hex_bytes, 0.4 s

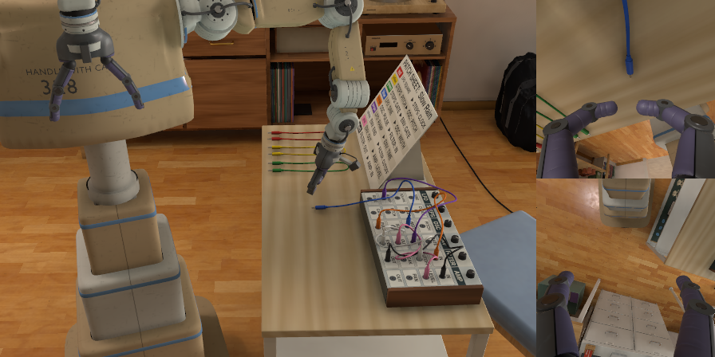R -314 493 951, 0 100 0, 96 0 28, 126, tips 0 -74 146, 0 74 147. L 110 926 1306, -25 96 11, -42 0 -91, 21, tips 0 20 130, 0 -17 131. Base. Camera 1732, -1 57 82, 100 2 0

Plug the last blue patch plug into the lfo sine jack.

8017FC7FD8008008000008008008008008008007F07FE8678017A9807E968007F27FE8008297F1800800800
